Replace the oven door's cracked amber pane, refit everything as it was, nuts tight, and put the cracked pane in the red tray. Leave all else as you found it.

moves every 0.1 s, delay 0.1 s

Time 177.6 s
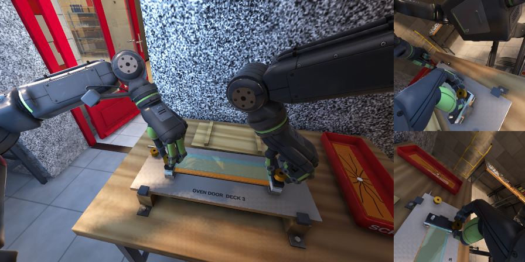C537 R547574312501600500593499464019t515528624i524563625m506562625r490543556l478541551e573497275 L480573326501600500422501563019t513470624i524436626m505437625r489457556l478458551e399543310

R498499500499484500500t499498500i500502500m500503500 L499500499500484501500t500502500i500498500m500498500
R498499500500463500500t499496500i500504500m500504500 L499500499501463501500t500504500i500496500m500496500
R499499499500450501500i500503499m500504499e522497484 L499500499501450501500i500496500m500496500
R499499498500447500500t500498500 L500499499500446500500
R500499498500449500500 L501498499500447500500e481485475
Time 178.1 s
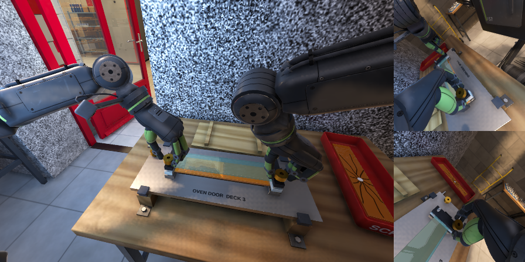C537 R547574312500600500598500521028t514524624i524567626m506568625r490543556l478541551e583497269 L480574326500600500401500511028t513474624i524431626m505432626r489457556l478458551e388541300

R501499500500452500500 L502498499501451500500
R502499500500454500500 L502499499501454500500
R502500499500454500500m500499500e544520478 L502499499500454500500t501500500i500499499r500501501l500501501e505480497
R502499499501454500500i500501500m500500501r500499502l500499501 L501499499500454500500i500500499r500502504
R502499499501453500500t501501500r500496503l501498505 L501499499500453500500t502500500m501500499r500501503l501502505
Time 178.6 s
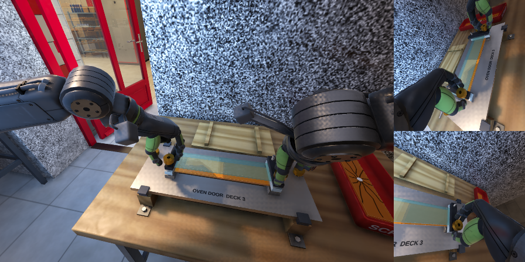C537 R547575312500600499551500586029t514524624i524567625m506568625r490543556l478541551e601504260 L480574326500600500425500434029t513475624i524431626m505432626r490457556l478459551e387533296

R502500499500452499500m500501500r500499505l500499504e541538476 L501499500500451500500r500501507l501501504e533466514
R502499500500452499500r500499504l500499503 L501499500500451501500l500500505
R501499500500455500500r500500506l500499505 L501499500500453501500l500500504
R501500500500457500500r500499505l501499504 L500499500500456500500r500500502l501501504e546467509
R500500500500457500500r500500504l501500504e514531500 L499499500500457500500i500501500r500500502
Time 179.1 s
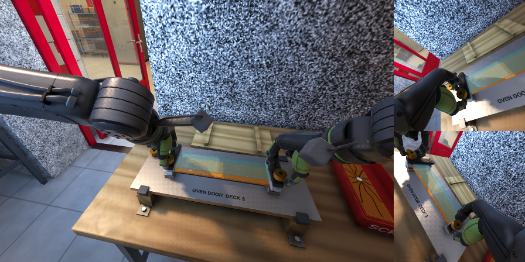C537 R547575312500600500458500591029t515525624i524568625m506569625r490540563l478539557e622526249 L480574326500600500512500401029t515475624i524431625m506432625r490459564l478460558e408513303

R499499500501456500500r500500502e510535510 L499499499500456501500
R499500500501455500500e505538520 L500500499499454501500e545478502
R500500500500451500500 L500500500500451501500e547472492
R500500499500448500500e490519532 L499499500500448500500e544477490
R499500499501446500500 L499498499500447500500e540483491
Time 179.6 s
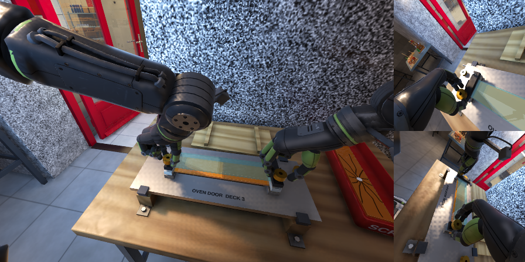C537 R547575312500600500404500526029t515525624i524568625m506569625r490540566l479539560e622541260 L480574326499600500584501446029t515475624i524432625m506432625r490459566l479461560e432500302

R497500499501452500500 L498499500500453500500e532490494
R497499499500472500500 L498499500501473500500
R498499499 L499499499500492500500
hold
hold
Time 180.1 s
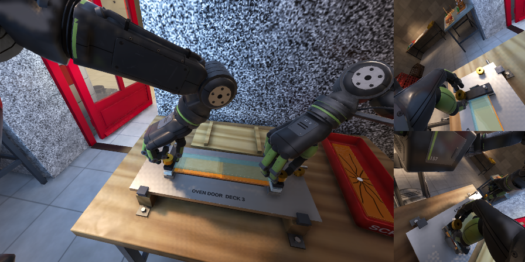C537 R547575312499600500404499471029t515525624i524569625m506569625r490540566l479539560e617543269 L480573326500600500600500499029t515475624i524432625m506432625r490459566l479461560e441497299

hold
hold
R499500500
R499500500
L499500499
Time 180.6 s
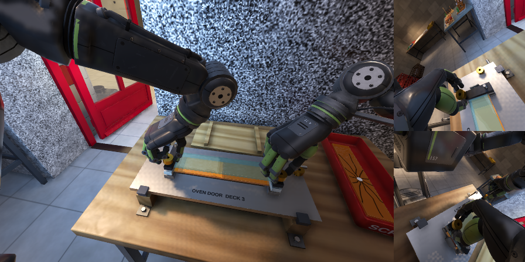C537 R547575312499600500404499472029t515525624i524569625m506569625r490540566l479539560e617543270 L480573326500600500600500498028t515475624i524432625m506432625r490459566l479461560e441498300

hold
hold
R499499499501502499500t500502500i500497500m500498500 L499499498500501500500t500499500i500502500m500502500
R499498499501507499500t500505500i500495500m500496500 L499498497501506499500t500496500i500505500m500504500
R499498499500525499500i500495500m500496500 L499498498501525499500
R499498499500544500500t500504500i500499500m500495500 L499498499500544499500i500505500m500504500
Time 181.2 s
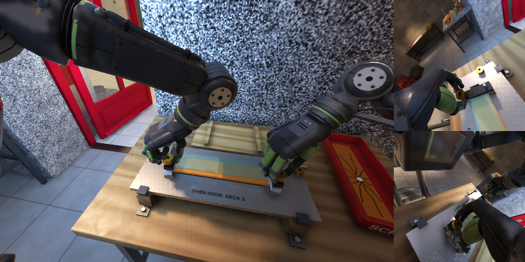C537 R547575312501600500402501481024t515527624i524566626m506566625r490540566l479539560e619543266 L480573325500600500599500489024t515474624i524435625m506434625r490459566l479461560e439497299

R499498499500551500500t501500500i499498500m501500500e516492466 L499499498500550500500t500501500i500504500m500504500
R499498499500549500500t502510497i499493498m500496498r500500499l500500499e511485469 L499499498500549500500t500495499i499503499m500502499
R499499499500547501500t503520493i498487496m500491496r500500497l500500497 L499499499500547499500t501484495i498508497m500505497r500500498l500499498
R499499499500545501500t503528490i498484495m499488495l501500497 L500499500500545499500t502474491i498513495m500510495r500500497l501500497e458511495
R499498499500545500500r500500497 L500499499500545499500t502475491i498515495l501500497
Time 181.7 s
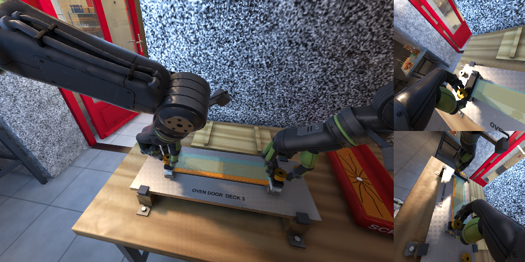C537 R547575312501600500425501566019t514530624i524564625m506563624r490540564l479539558e625536252 L480573325500600500552500415019t515471624i524436626m506438624r490459565l479461559e419500297

R498498500500545500500t505527490m499489496r500500497l501501497e491476504 L500499499500545499500t502484496i499511497m500506498r500500497l501500497
R498498500500546500500i497485495 L500499499500545499500t503482494i498513496m499508497r500500497
R499498500500547500500t507527490m500490496r500500497 L501499499500546500500t504479493i498514495m499510496l500500498e454534492
R498498500499548501500r500500497l500500498 L501499499499548500500t504476491i497516494m499511495r500500497l500500498
R498498500500548501500e464465528 L501499498499547499500l500500498
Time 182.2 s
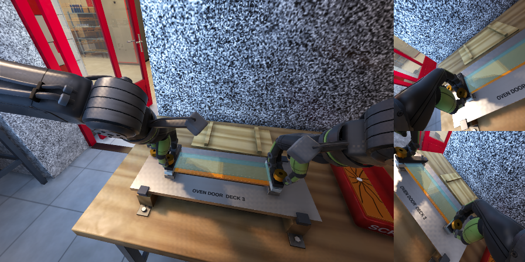C537 R547575312501600500492500600018t512530624i524563625m506562624r490540560l479540555e619525256 L480573326500600500478500403018t514470623i524436626m506438624r490460561l479461555e398513294

R498499500500546500500 L501499498499545499500r500499497l500499498
R498499500499545499500t509528489r500501498l500501498e457467525 L501499498499545499500t505476491i498515495l500499498
R499499500499546500500 L501499498499545499500e490535509
R499499500500546500500 L501499498499545499500r500499498l500499499e498539518
R498499500499548500500t509527489r499501499l500501499e456478515 L500499498499548499500e507534523
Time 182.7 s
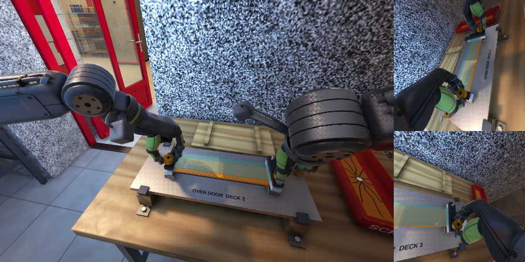C537 R547575312499600500577500564017t512530624i524563625m506562624r491541557l479541552e595507272 L480573326499600501408500462018t514470623i523436625m505438624r490459558l478460552e386536296

R498499500499551500500e450472507 L501499497498551500500
R499499500499553500500e452476504 L500499497498553500500
R499499500500555500500t510527490r500502499e459485505 L500499497499555500500r500499499l500499499
R499498500500543500500 L500499497499543500500
R499498501500521501500 L500499497498521500500
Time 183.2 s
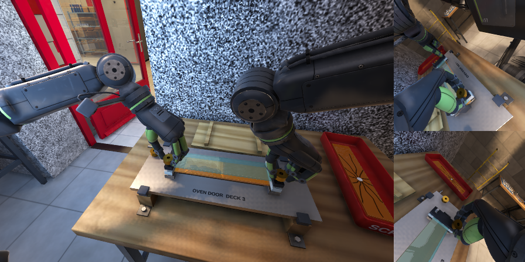C537 R547575312500600500598500482018t513530624i524563625m506563624r490542556l478542551e576497274 L480573326500600501411500546018t514469623i524436626m505438624r490458556l478459551e396542307

R499499500500506501500 L499499497499506501500
hold
hold
R499498501499498501500t504514496i498492498m500495498 L499499497499498501500t503488497i499508498m500505498
R499498501499492501500t499500500i500499500m500499500 L499499497499492501500t501500500i500501500m500501500
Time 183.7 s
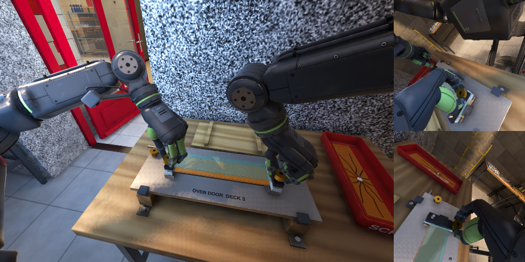C537 R547575312500600500593500464018t514530624i524564626m506563624r490543556l478542551e574498275 L480573326500600501422500562018t514469623i524436626m505438624r490457556l478458550e399543310

R499499501500474500500t500498500i500502500m500502500 L499499497499474501500t500502500i500498500m500498500
R499499500500455500500t500496500i500504500m500504500e516496487 L499499497499455501500t501503500i500496500m500496500
R499499499500447500500t501496500m500504500 L499499497499447500500
R499499499500447500500i500503500 L500499498500447500500e478488474
R500499500500450500500 L501499499500449500500
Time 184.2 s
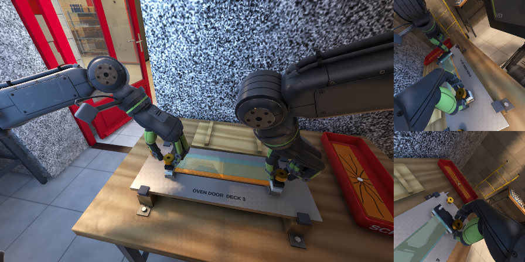C537 R547575312500600500598500521026t513526624i524568626m506568625r490543556l478542551e581497270 L480573325500600500400500510026t514473624i524432626m506432625r490457556l478458550e390541302

R502499500500453500500 L502499499500452500500m500502499e494483486
R502499499500454500500m500500499e542518478 L502500499500454500500
R501499499500455500500r500499501l500500501 L501499499500454500500
R501499499501454500500t501500500m500499500r500498504l500498504 L501498499500453500500
R502500499501452500500m500500501l500499503e543535475 L501499499500451500500
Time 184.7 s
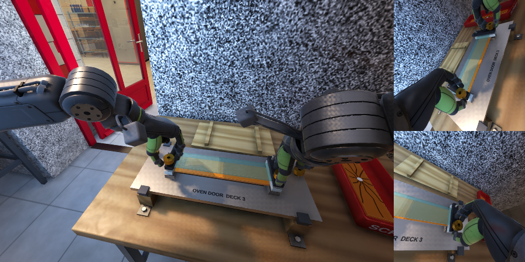C537 R547575312500600499544501590029t513525624i524569626m506568624r490543556l478542551e603505260 L480574325500600500431500428026t514473624i524431626m505433624r490457556l478458550e387532296

R502499499500451500500i500499499r500498506l501498505 L501499500500450500500
R502499499500454499500r500500504l500500503 L501499500500452500500r500500501e542465514
R501500500501456500500r500500503l500500503 L500499500500456501500e545465510
R500500500500457500500r500500502l500500502 L499500499500457501500e545468507
R500499500500457500500r500500502e512534507 L499499499500456500500t500501500m500499501r500501502l500501501
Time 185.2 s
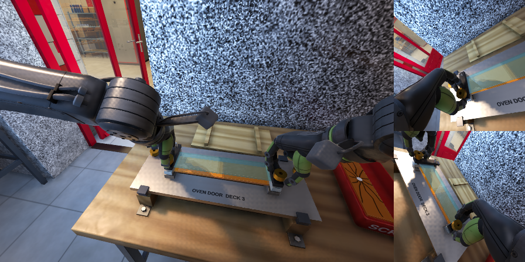C537 R547575312500600500451500587029t514524624i524568625m506568625r490541563l478540557e622526249 L480573326500600500521500402026t514473624i524431626m505434624r490457556l478458550e411511303

R499499500500456500500r500500502e509540517 L499499500500455500500r500503504l501502505
R500500500500453500500r500500502l501500501e502538525 L500500500499453500500m501498501r500502506l500502504e544477497
R500500500501449500500 L500500500499450501500t501501501l501501506e547472488
R499500499501447500500 L499499500500447501500r500500503e545475487
R498500499501446500500l500499501 L499499499501447500500r500500502l501501504e537486492
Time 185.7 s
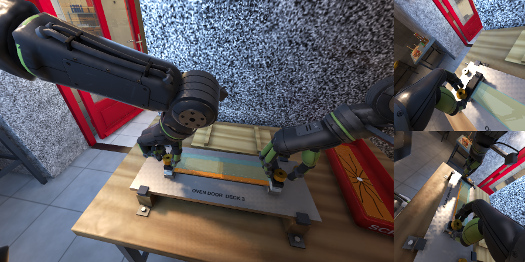C537 R547575312500600500404501526029t514524624i524568625m506568625r490541565l479540559e623541258 L480574325500600500585500447028t514475624i524431626m506432625r490460562l478460555e430501302

R497500499501461500500 L498498499501462500500r500500502l500500502
R497500499500483500500 L498499499500484500500r500500502
Lr500500502l500500501
hold
R500499499
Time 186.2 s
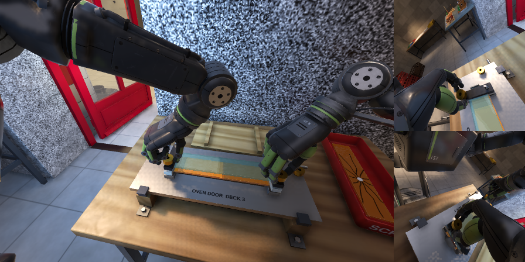C537 R547575312500600500404500471029t514524624i524568625m506568625r490541566l478539560e617543269 L480573325500600500600500500029t515475625i524431626m506432625r490460565l478461559e441498300

R500499500
R499499500500501499500t501505500i500496500m500495500 L499500500500501500500t500494500i500506500m500505501
R499499500500503499500 L499500500500503500500m500505501
R499499500500511500500m500495500 L499500500499511500500t500494500i500507500m500505500
R500499500500531500500t500501500i499500500m500499499 L499500500499530499500t500496499i500502499m500502499
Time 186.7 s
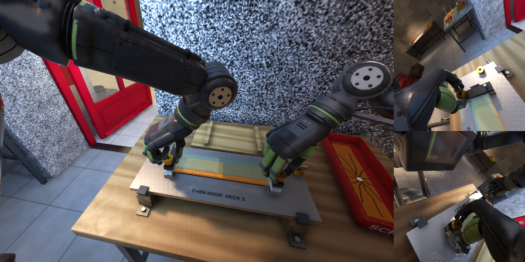C537 R547575312500600500404500473023t515527624i524566625m506565626r490541566l478539560e617543269 L480574325500600500600500497023t515473625i524435626m506435626r490460566l479461560e441498300

R500499499500547499500t501511497i499495499m500494498r500500499l501501499 L499499499500547499500t501485496i499506498m500506497r500500498l500500498e475497493
R499498499500550500500t502521493i498489497m500490496r500500497l501500497 L498499498500551500500t502475491i498510496m499511495r500500497l501500497
R499498499501549500500t503526490i498486495m499487494e510486471 L498499498500549500500t502470488i498513495m499513494
R499498499501547500500i498487496r500500497l501500497 L498499499500546499500t500472489m499513494r500500497l501499497
R498497499500545500500t504523492m499489495r500500497l501500497 L498499499500545499500t499472489i498514495m500514494r500500497
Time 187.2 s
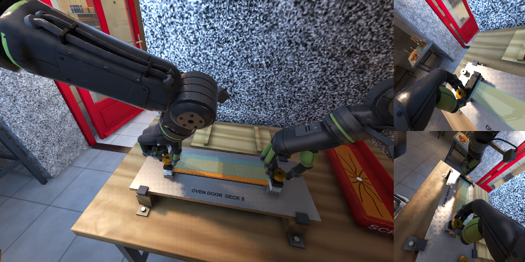C537 R547576312501600500417501556017t514531623i524565625m506562624r490540563l479539557e624538253 L480574326500600499563500422018t518469624i524437625m506436625r490460563l479461557e422500298

R498497500500545501500t504525491i498486496m500488495e495480496 L498499499500545500500l500500498e454518493
R498497500500545501500r500500497l500500498 L498499499500545499500r500500497l500500498
R498497500500546500500t505526490r500500497l500500498 L498498499500546499500
R497498500500547500500 L498499499500547499500r500499497l500499498e453535491
R497498500500548500500 L498499499500547499500
